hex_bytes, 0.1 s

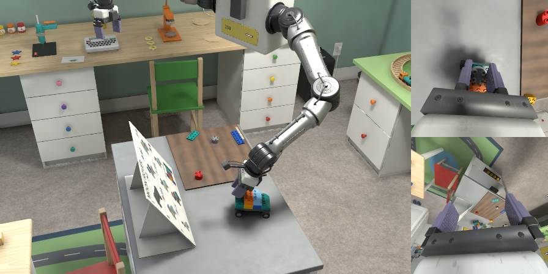R -396 769 1778, 3 99 -11, 52 8 85, 94. L 129 1110 1193, -44 90 2, 4 0 100, 30. Base. Camera 1206, 1 59 81, 100 -1 0

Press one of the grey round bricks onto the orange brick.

8008008008008008000007F97FE80D800800800FC6800800800
